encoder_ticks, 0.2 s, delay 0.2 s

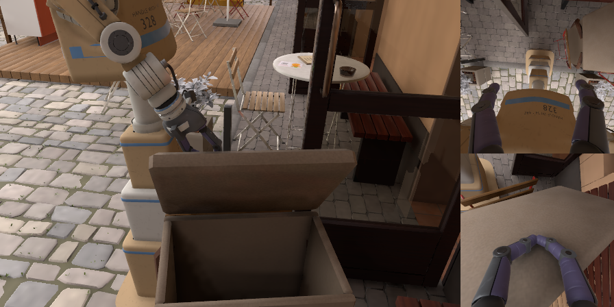R joints -28 120 -21 106 -8 17 130, 222 -488 1087, 46 26 -85, 89 -18 43, 0, tips 0 -7 145, 0 4 146. L joints 144 -16 -130 37 41 117 4, 147 6 1484, 8 4 -100, 11 -99 -3, 126, tips 0 75 146, 0 -74 147. Torso joints 667. Camera 370 -1185 1512, -13 86 -50, 99 17 2
1734,3413,1812,3254,1958,2239,3528,0,0,-7,145,0,4,146,3681,1869,567,2469,2519,3382,2095,126,0,75,146,0,-74,147,667

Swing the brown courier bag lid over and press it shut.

1959,3160,1628,3212,1813,2216,3336,0,0,22,127,0,-36,115,3678,1865,566,2462,2516,3384,2093,126,0,75,146,0,-74,147,667
